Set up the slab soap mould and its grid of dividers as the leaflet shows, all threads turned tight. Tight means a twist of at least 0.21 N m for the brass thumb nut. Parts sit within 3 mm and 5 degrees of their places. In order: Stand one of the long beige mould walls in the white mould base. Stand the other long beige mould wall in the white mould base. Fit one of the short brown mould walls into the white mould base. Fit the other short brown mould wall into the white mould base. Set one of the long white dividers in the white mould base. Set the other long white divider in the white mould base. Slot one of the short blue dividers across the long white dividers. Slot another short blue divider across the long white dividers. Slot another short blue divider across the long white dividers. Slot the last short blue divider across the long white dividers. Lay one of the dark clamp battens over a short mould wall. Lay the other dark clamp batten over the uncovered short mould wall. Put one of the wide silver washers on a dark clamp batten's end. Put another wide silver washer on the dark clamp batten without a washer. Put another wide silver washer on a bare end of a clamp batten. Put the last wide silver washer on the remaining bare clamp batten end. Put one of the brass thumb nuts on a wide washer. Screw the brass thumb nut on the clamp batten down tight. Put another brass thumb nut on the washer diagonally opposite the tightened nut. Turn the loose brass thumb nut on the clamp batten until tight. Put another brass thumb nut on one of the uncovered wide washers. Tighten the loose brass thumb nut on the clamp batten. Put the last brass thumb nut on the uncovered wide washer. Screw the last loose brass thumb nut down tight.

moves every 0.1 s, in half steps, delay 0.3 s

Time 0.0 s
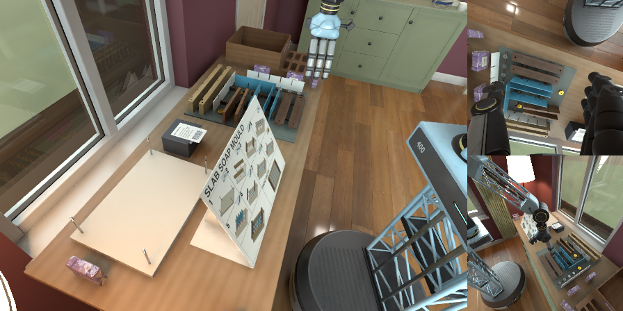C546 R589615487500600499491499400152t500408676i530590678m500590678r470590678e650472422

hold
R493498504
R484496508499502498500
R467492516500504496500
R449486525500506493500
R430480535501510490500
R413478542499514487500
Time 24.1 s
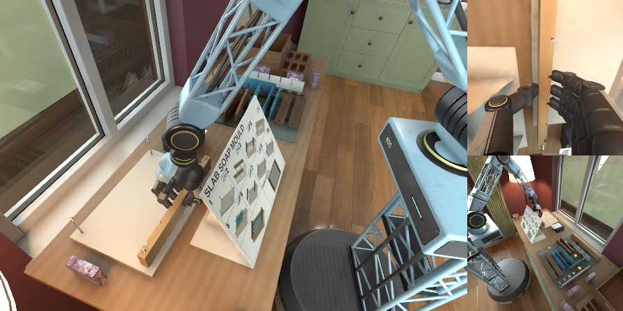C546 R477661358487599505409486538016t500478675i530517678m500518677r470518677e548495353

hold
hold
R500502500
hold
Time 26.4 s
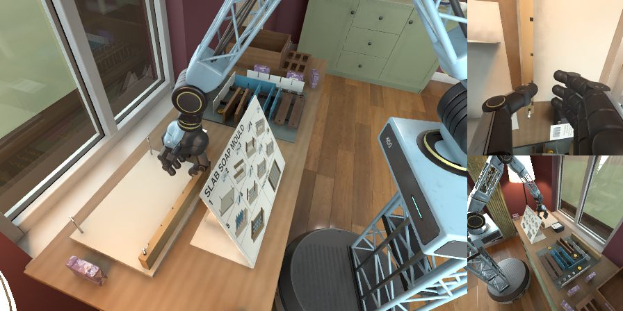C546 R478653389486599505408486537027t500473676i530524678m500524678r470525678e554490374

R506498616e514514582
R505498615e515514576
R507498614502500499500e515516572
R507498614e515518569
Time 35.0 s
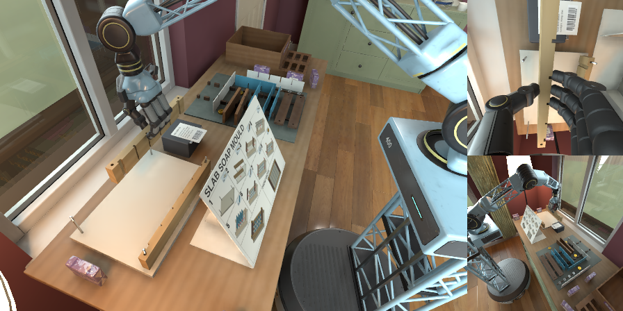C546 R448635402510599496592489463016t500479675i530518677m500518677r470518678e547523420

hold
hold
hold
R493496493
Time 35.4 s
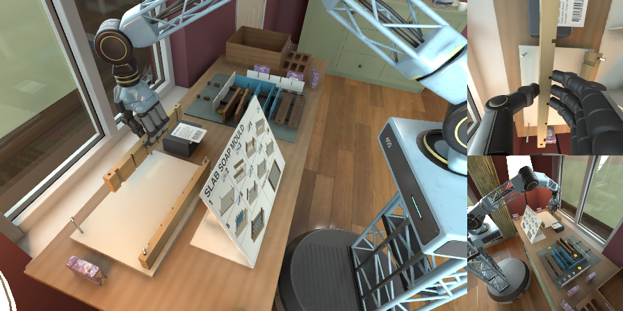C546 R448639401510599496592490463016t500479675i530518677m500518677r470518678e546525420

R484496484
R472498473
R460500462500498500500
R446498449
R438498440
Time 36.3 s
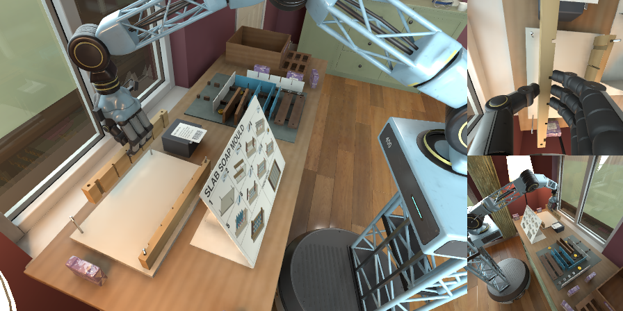C546 R434639388510599496593489464016t500479675i530518677m500518677r470518678e535535407

R484502484
R492502496
hold
R500500500
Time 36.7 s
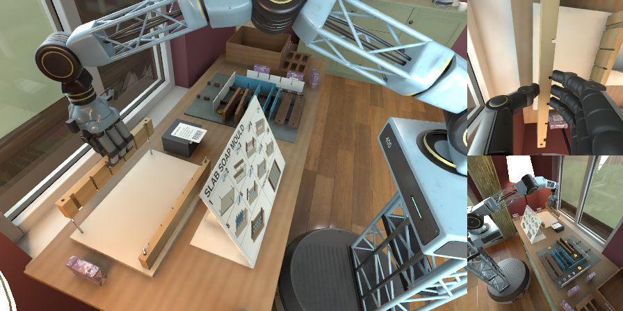C546 R425639379510599495593489464016t500479675i530518677m500518677r470518678e529541399

hold
hold
hold
R502500499
R503504501
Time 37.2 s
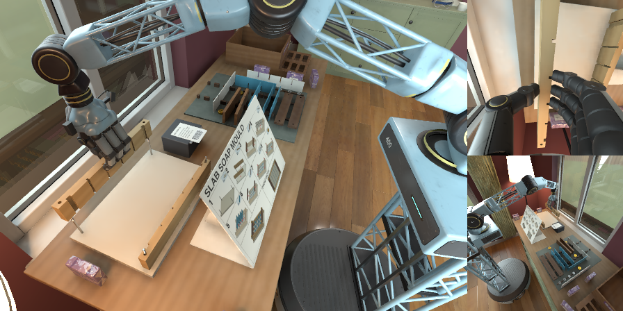C546 R425640379509599495593489464016t500479675i530518677m500518677r470518678e529541399

R501508502
R500510500
R500510500
R502508499
R500508500
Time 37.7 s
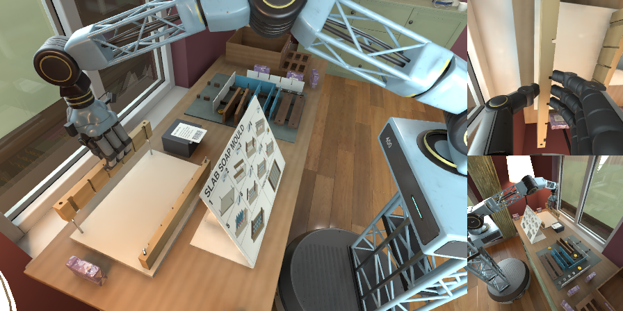C546 R425642379509599495593490464016t500479675i530518677m500518677r470518678e529542399

R500508500e497512507
R500510500e497512507
R501510502
R502510499
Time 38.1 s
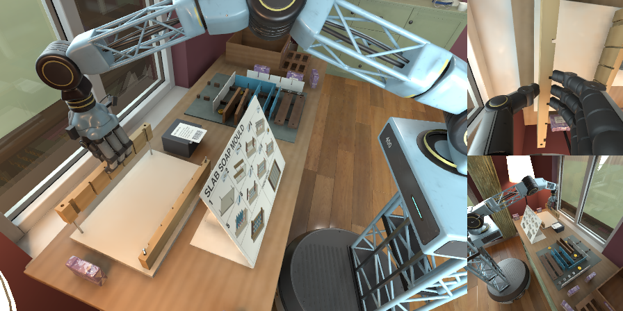C546 R425644379509599495593490464016t500479675i530518677m500518677r470518678e528544400

R502510499
R500510500
R500508500
R500504500
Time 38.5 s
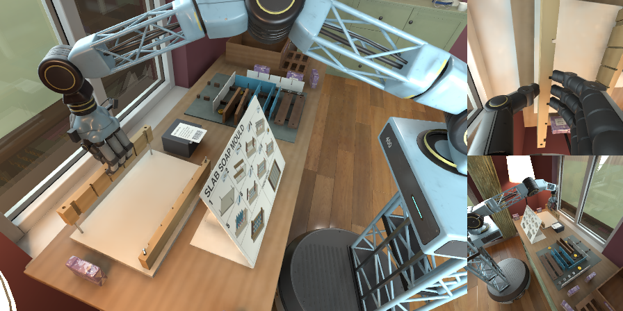C546 R425647379510599495593489464016t500479675i530518677m500518677r470518678e528545400

R500500500
hold
hold
R500506500
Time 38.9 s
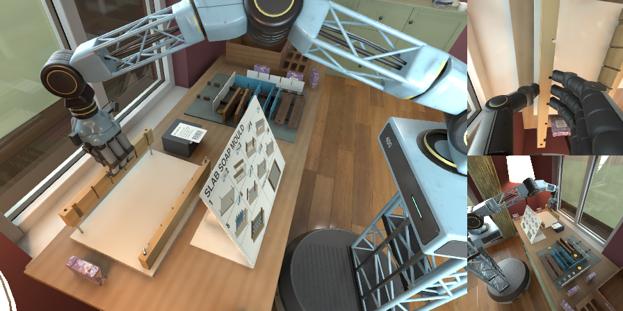C546 R425648379510599495593489464016t500479675i530518677m500518677r470518678e528546400

R500516500
R500528500
R502536499
R502540499
R500540500
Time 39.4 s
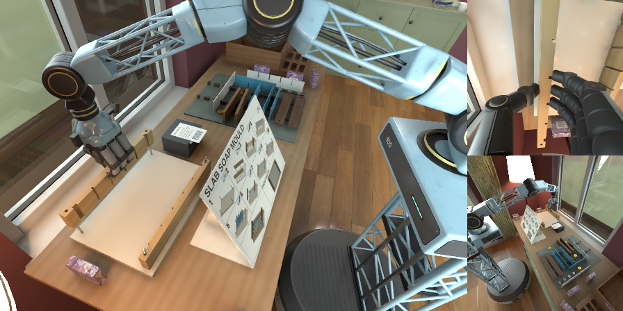C546 R425651379509599495593490464016t500479675i530518677m500518677r470518678e527548400

R500534500
R501528502
R501518502
R500508500
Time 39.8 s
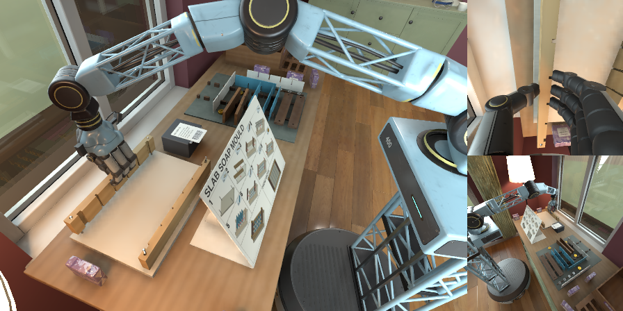C546 R425660379510599495593489464016t500479675i530518678m500518677r470518678e526553400

hold
hold
hold
R500502500t500513495i500492498m500493498r500492497
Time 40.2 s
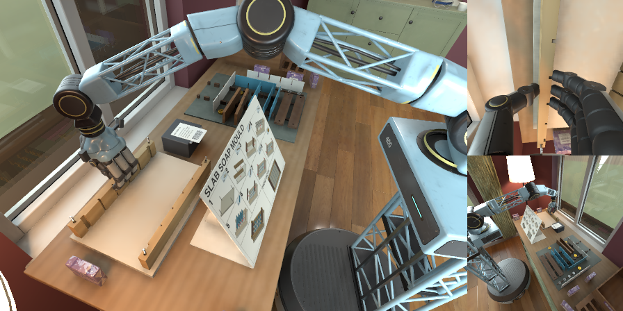C546 R425663379510599495593489464016t500479675i530518677m500518677r470518678e526554400

Rt500500499i500499500m500499500r500499500
Rt500499500i500501500m500501500r500501500
R501500502
Rt500500499i500501500m500501500r500501500
R500496500t500499500i500501500m500501500r500501500
R500486500t500498500i500503500m500503500r500503500
R503474501t500498500
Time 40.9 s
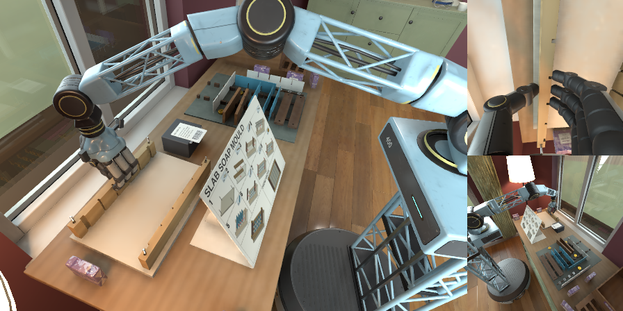C546 R425663379509599495593490464020t500477675i530520678m500520678r470519678e526554400

R508462509500506500500t500499500i500501500m500501500r500501500
R521456520500514500500i500501500m500501500r500503500
R542464544500528500500t500499501i500501500m500501500
R562478567500542500500
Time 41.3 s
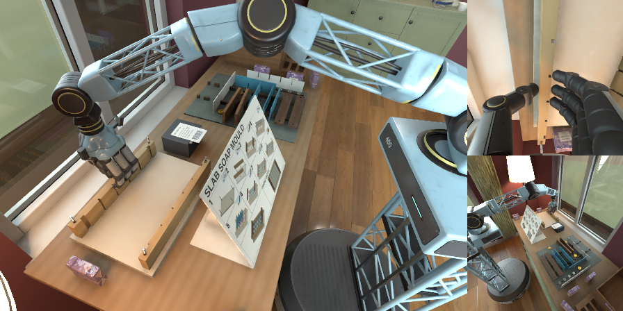C546 R425660379509599495592490463024t500475675i530523678m500523678r470522678e527551401

R574490581499552498500i500501500m500501500e559440576
R578496583499558498500m500501500
R579498582499562498500
R579498582500566500500
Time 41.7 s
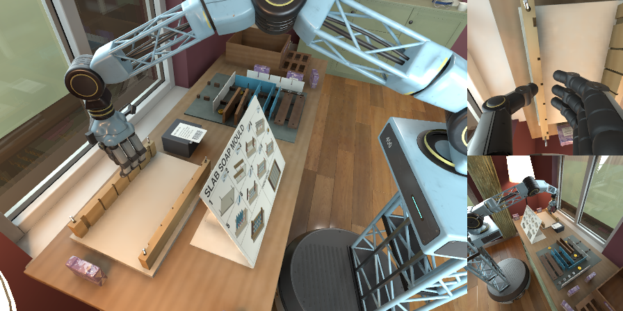C546 R435653390507600494581490443026t500474676i530523678m500523678r470524678e536537413

R578498583500570500500
R576498581499572498500
R576496581499574498500
R576498581499576498500
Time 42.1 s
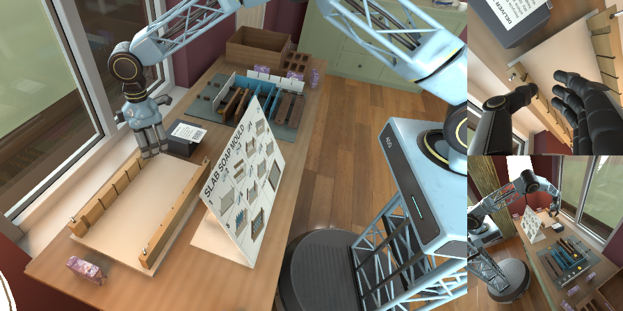C546 R451653407504600491547491412027t500474676i530524678m500524678r470525678e549524424

R576498581501578497500
R575498579501578497500
R573498576500576500500
R576498577500576500500
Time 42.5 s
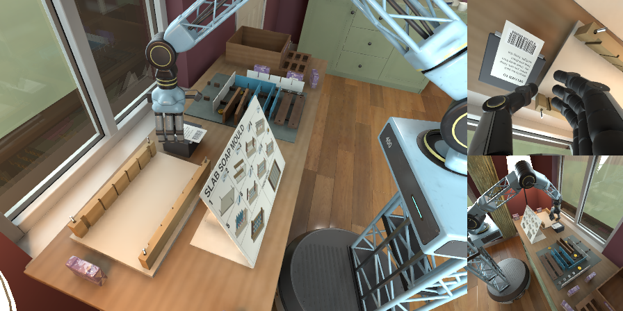C546 R465653422500600490501490400027t500474676i530524678m500524678r470525678e558515428

R577498578502578499500
R576498581501578497500
R575496579499574498500
R576496581499572498500
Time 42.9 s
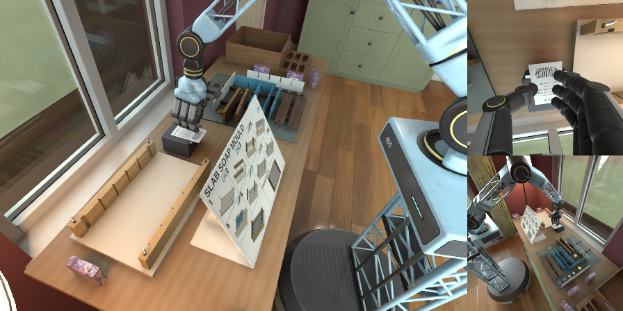C546 R482653440494600492441490420027t500474676i530524678m500524678r470525678e570503429

R578498580501570497500
R575498579502568499500
R575500579500564500500
R576500581500560500500
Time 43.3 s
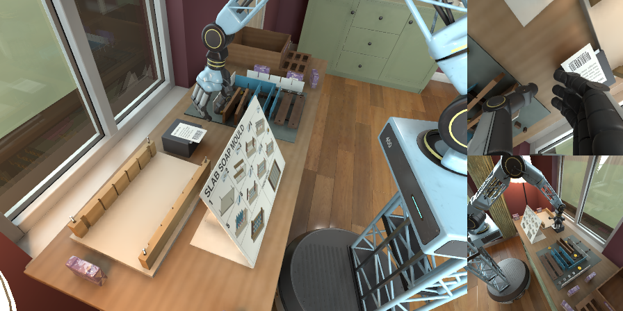C546 R498652458492600496408491462027t500474676i530524678m500524678r470525678e576497429

R576504577499552498500
R566510569501544497500
R546518551501532497500
R526524528500518500500
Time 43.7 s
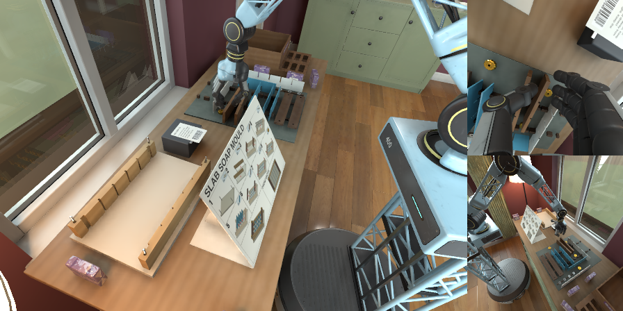C546 R514652475491600500401491507027t500474676i530524678m500524678r470525678e582495431

R511522509500508500500
R504512502
R500504500
hold
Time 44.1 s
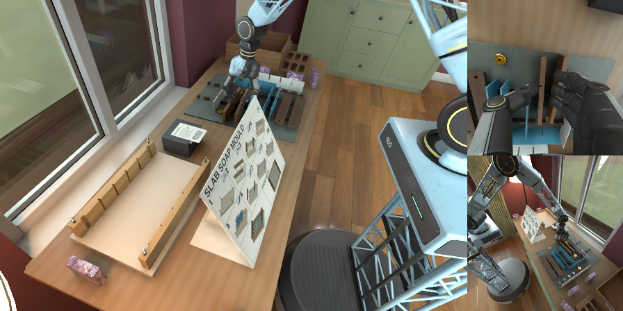C546 R522655484492600501404492526027t500474676i530524678m500524678r470525678e583497434

hold
hold
R499508498503500501500t500502500i500498500m500499500r500497500
R501514497t500504500i500496500m500496500r500495500
R501516497t500507498i500497499m500497499r500496499
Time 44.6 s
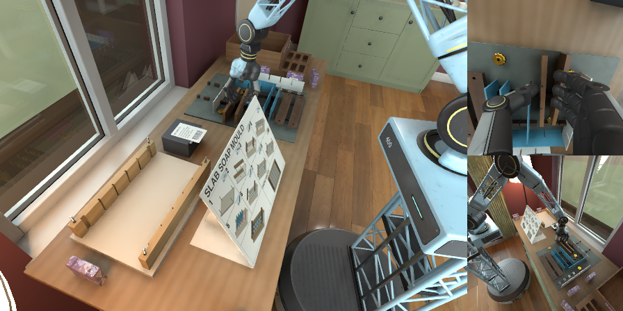C546 R522657484492600501404492527027t500474676i530524678m500524678r470525678e582498435

R501514497503500501500t500501500i500499500m500499500
R499520498t500501500
R499524498t500508498i500496499m500496499r500495499
R501524502t500500501i500499500m500500501r500500501
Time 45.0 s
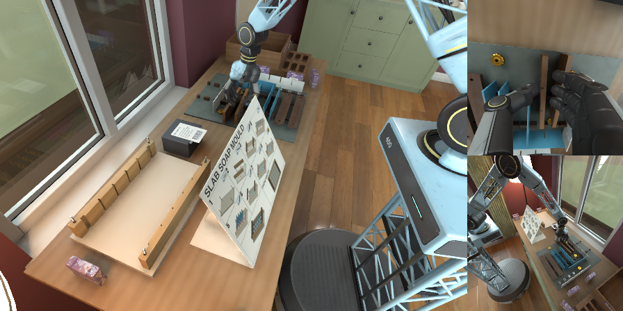C546 R523660484492600502404492527020t500478675i530521678m500521677r470520678e581499435

R501518502t500502500i500499500m500499500r500499500
R500512500t500497502m500500501r500502501
R499506498t500498500
R500502500t500498500
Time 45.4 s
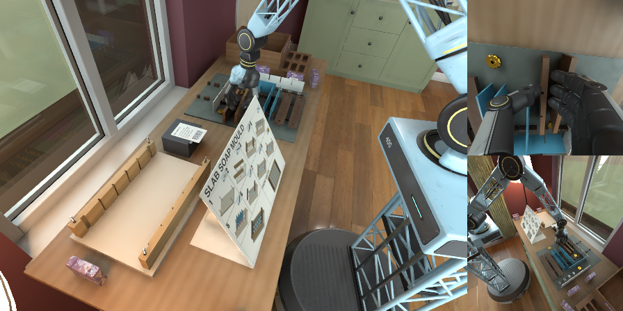C546 R523664484492600503404491527016t500481675i530519677m500520678r470518678e579502436

hold
R500500500
hold
Rt500501501i500499501m500498500r500498500
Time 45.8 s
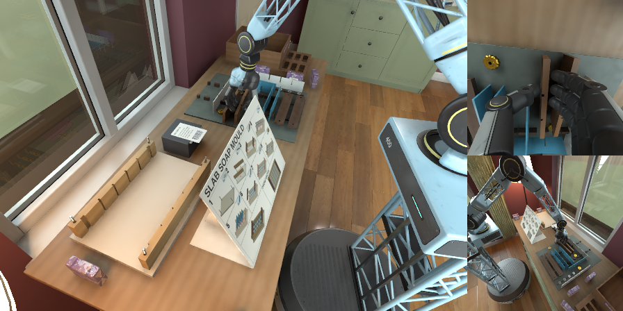C546 R522666484492600503404491527018t500478676i530520678m500520678r470520678e578502436

Rt500504501i500496501m500494500r500494500
Rt500505500i500495500
Rt500506500i500494500m500494500r500494500
Rt500506500i500494500m500494500r500494500
Rt500501500i500494500m500499500r500499500
Rt500507497i500497498m500496498r500496498
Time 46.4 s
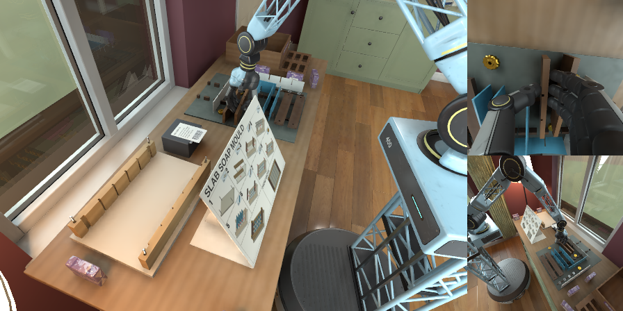C546 R522666484492600503404491527010t500482676i530515678m500515679r470515679e578502436

Rt500518492i500493496m500491496r500491496
R500500500t500527486i500488494m500486494r500485494
Rt500529485i500486494m500485493r500484493
R500496500i500485494m500484493
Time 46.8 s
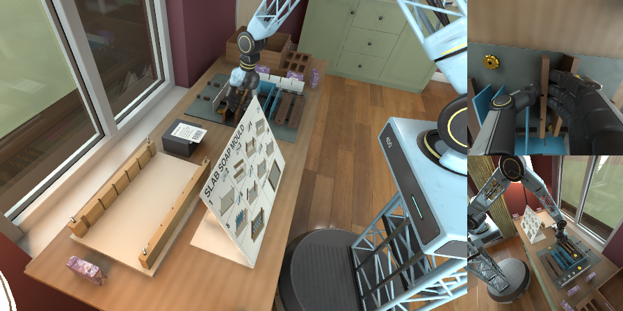C546 R522666484492600503404491527007t500483676i530513678m500513678r470513679e578502436

R500488500r500484493
R502474499
R502452499
R499434498
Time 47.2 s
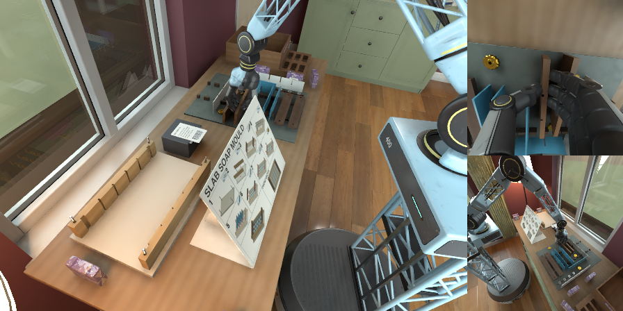C546 R522665484492600503404491527006t500484676i530513678m500513678r470513678e579502436

R497414495500496500500
R493404486500492500500
R481416457499488498500
R465440427499484498500e510460457
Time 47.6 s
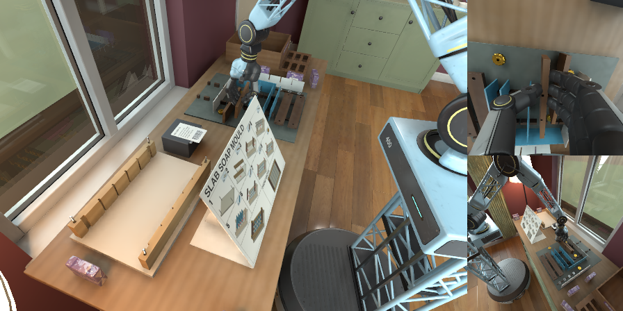C546 R522652483491600503404491526006t500484676i530513678m500513678r470513678e583494431

R452468407499480498500e496472459
R450482401500478500500
R450492397500476500500
R448494398500474500500
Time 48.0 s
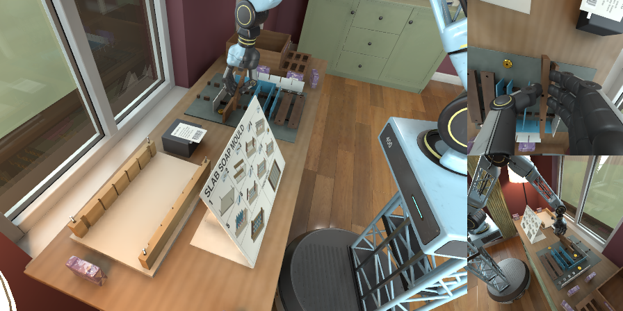C546 R516638470492600502402491516006t500484676i530513678m500513678r470513678e586485422

R449496399500474500500
R450494401500474500500
R451494398498472501500
R451494398498470501500
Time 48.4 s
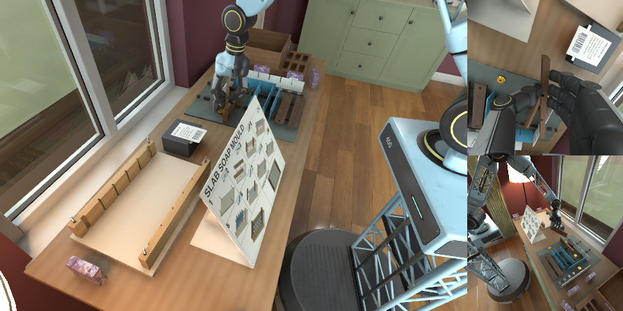C546 R505637449491600501400491497006t500484676i530513678m500513678r470513678e582482413

R449494399500470500500
R449494399500470500500
R448494398500470500500
R450494401500470500500
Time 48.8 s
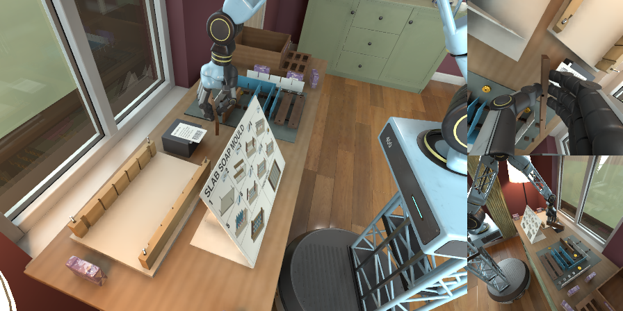C546 R495636428491600499403491477006t500484676i530513678m500513678r470513678e577482406

R451494398498470501500
R451494398498468501500
R450492401500468500500
R450492401500470500500
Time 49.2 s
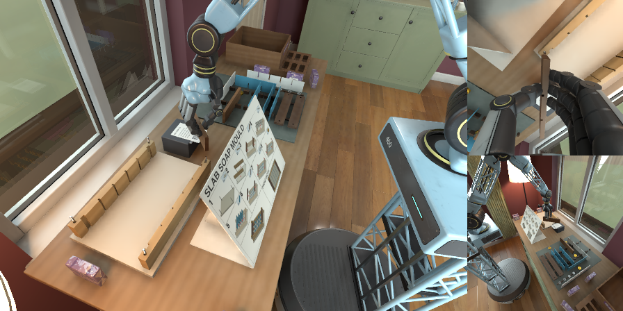C546 R485635406492600497411491456006t500484676i530513678m500513678r470513678e571483400

R449494397498470501500
R449494399498470501500
R450494401501472502500
R449494399501472502500
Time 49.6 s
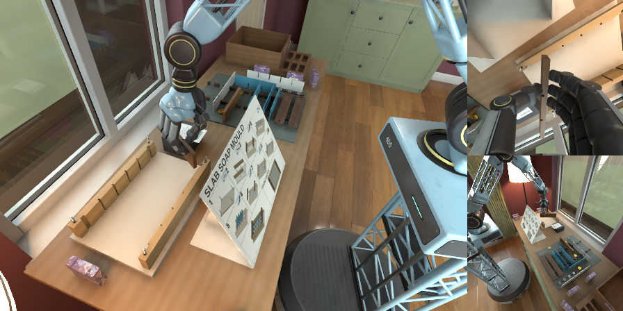C546 R475634385493600495423491437006t500484676i530513678m500513678r470513678e564485393

R451494398500472500500
R449494399498474501500
R449494399498474501500
R449494399499476503500
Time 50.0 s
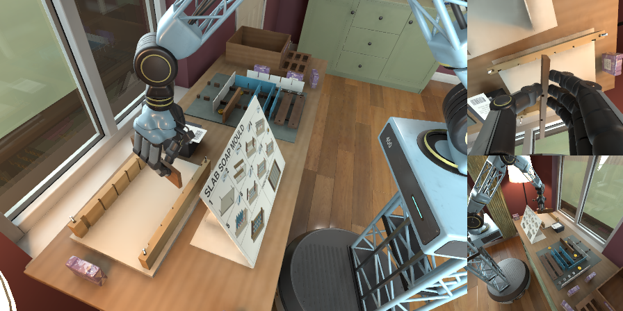C546 R464632364494600494438491422006t500484676i530513678m500513678r470513678e556490386

R451500398501478502500
R453510402501478502500e455544463
R458532417498480501500e453552469
R469554439498484501500e453556476
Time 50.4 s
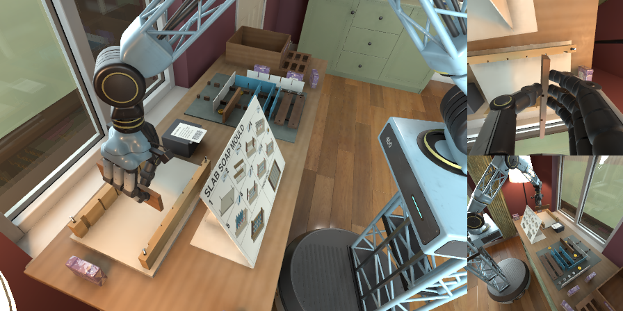C546 R455632345495600492450491414006t500484676i530513678m500513678r470513678e550495380

R483558468
R494550487499496503500
R500530500
R501516502
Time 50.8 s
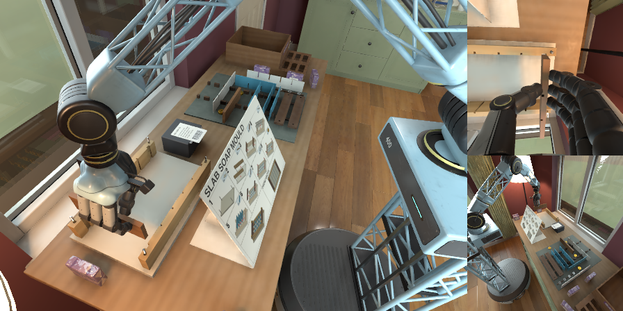C546 R447641329496600492463491408006t500484676i530513678m500513678r470513678e539508372

hold
hold
hold
hold
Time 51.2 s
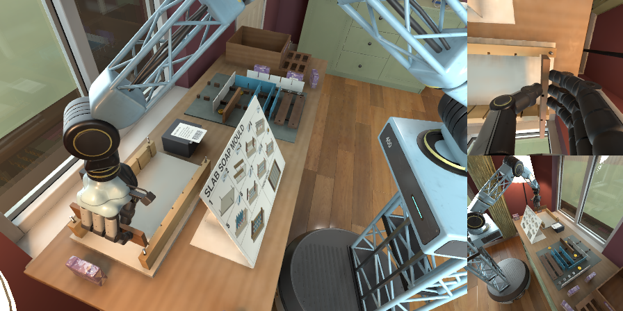C546 R447646329495600491463490408006t500484676i530513678m500513678r470513678e537510372

R501500502
R501502504502500499500
R499506506
R498508504
R499508503
R501508502
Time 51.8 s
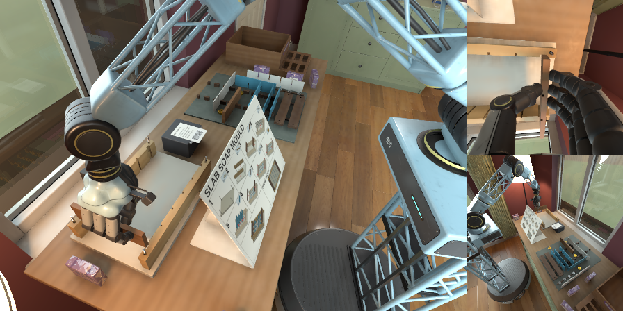C546 R447646329496600492463491408006t500484676i530513678m500513678r470513678e537510372

R501510502
R500510500
R500510500
R501510502
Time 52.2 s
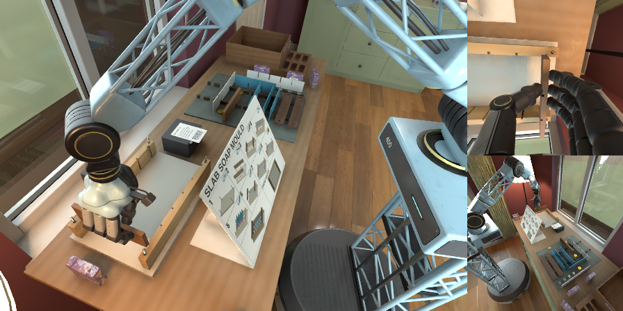C546 R447648330496600492463491408006t500484676i530513678m500513678r470513678e536511372

R501512502
R500512500
R500510500
R500510500
